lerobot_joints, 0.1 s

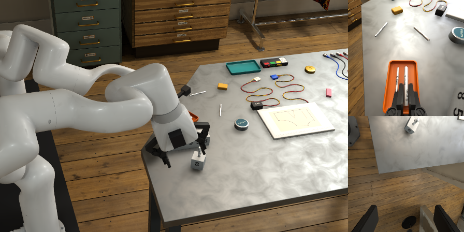R joints 31 -41 -36 132 -32 65 -74, 440 -454 258, 33 -11 -94, 93 -13 34, 89. L joints 93 65 -65 88 19 44 69, 588 -81 34, 59 31 -74, 47 -88 0, 8. Camera 37 -1312 1182, 30 70 -64, 93 -35 5
{"right_j1.pos": 31.2, "right_j2.pos": -41.1, "right_j3.pos": -36.2, "right_j4.pos": 132.5, "right_j5.pos": -31.8, "right_j6.pos": 65.0, "right_j7.pos": -73.9, "right_grip.pos": 100, "left_j1.pos": 93.1, "left_j2.pos": 64.5, "left_j3.pos": -64.6, "left_j4.pos": 88.2, "left_j5.pos": 19.1, "left_j6.pos": 44.0, "left_j7.pos": 69.2, "left_grip.pos": 9}

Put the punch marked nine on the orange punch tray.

{"right_j1.pos": 31.2, "right_j2.pos": -41.1, "right_j3.pos": -36.2, "right_j4.pos": 132.5, "right_j5.pos": -31.8, "right_j6.pos": 65.0, "right_j7.pos": -73.9, "right_grip.pos": 100, "left_j1.pos": 93.0, "left_j2.pos": 64.6, "left_j3.pos": -64.6, "left_j4.pos": 88.0, "left_j5.pos": 19.1, "left_j6.pos": 44.0, "left_j7.pos": 69.3, "left_grip.pos": 26}
